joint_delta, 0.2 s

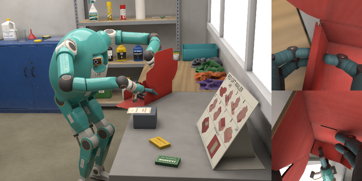R joints 58 61 -42 99 -77 38 24, 560 -105 840, 31 79 -53, -93 14 -34, 73, tips 0 -46 145, 12 44 147, -12 45 147. L joints 97 52 -80 107 -129 74 -7, 580 99 834, 53 0 -85, -3 -100 -1, 19, tips 0 20 127, 12 -16 126, -12 -16 131. Torso joints 416. Base. Camera 1409 -1762 1463, -47 83 -30, 88 48 -4

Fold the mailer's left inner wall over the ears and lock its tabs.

R500527474552424449614501i500501500m500500500 L489493490490490494504485t500482491i500500500m500525488 T499 B500500500
